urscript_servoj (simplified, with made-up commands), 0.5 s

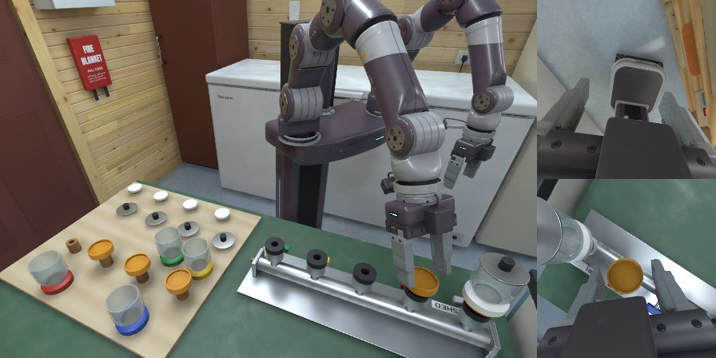R joints 12 18 30 84 0 22 0, 560 -300 154, 42 -10 -90, -21 -98 1, 64. L joints -9 16 25 110 0 29 10, 392 134 94, 0 0 -100, 0 -100 0, 94. Torso joints 662. Base. Camera 696 -672 537, -72 42 -54, 51 86 -2
right: servoj([0.2181, 0.3205, 0.5285, 1.4692, -0.0074, 0.3756, -0.0027])
right: rq_move(83)
left: servoj([-0.1648, 0.2728, 0.4277, 1.9269, -0.0021, 0.5147, 0.1666])
left: rq_move(0)
set_torso([0.662])
set_base([0.000, 0.000, 0.0000])

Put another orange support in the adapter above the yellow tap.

right: servoj([0.4266, 0.1912, 0.5159, 1.5730, -0.0234, 0.4734, 0.0277])
right: rq_move(64)
left: servoj([-0.1646, 0.2736, 0.4276, 1.9261, -0.0019, 0.5150, 0.1662])
set_base([0.000, 0.000, 0.0002])
